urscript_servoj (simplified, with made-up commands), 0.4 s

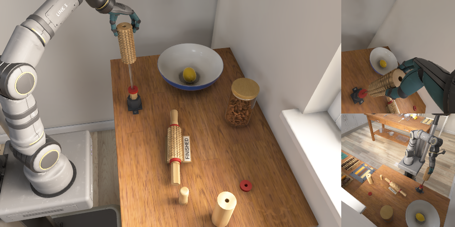R joints -44 1 9 77 -22 72 37, 358 310 367, 1 0 -100, 96 29 1, 46, tips 13 8 105, 20 67 105, 5 67 105. Torso joints 574. Base. Camera 352 -532 924, 12 64 -76, 98 -18 1
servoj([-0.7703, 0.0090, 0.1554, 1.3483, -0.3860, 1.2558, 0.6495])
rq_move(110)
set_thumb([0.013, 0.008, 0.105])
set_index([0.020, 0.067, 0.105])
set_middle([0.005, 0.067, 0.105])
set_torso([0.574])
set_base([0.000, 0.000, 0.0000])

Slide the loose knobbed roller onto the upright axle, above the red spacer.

servoj([-0.7579, -0.0526, 0.1577, 1.6682, -0.4185, 1.0137, 0.7521])
rq_move(156)
set_thumb([0.014, 0.029, 0.102])
set_index([0.019, 0.057, 0.104])
set_middle([0.006, 0.057, 0.102])
set_base([0.000, 0.000, -0.0001])
